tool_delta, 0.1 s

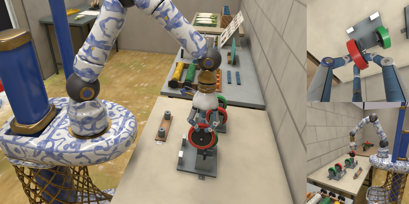R 183 523 645, 3 100 -9, 95 0 31, 25, tips 0 -20 145, 21 13 146, -16 6 144. Base. Camera 1505, 0 54 84, 100 -1 0

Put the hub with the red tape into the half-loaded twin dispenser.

R478508505496515505485t500507497i485489493m511502496
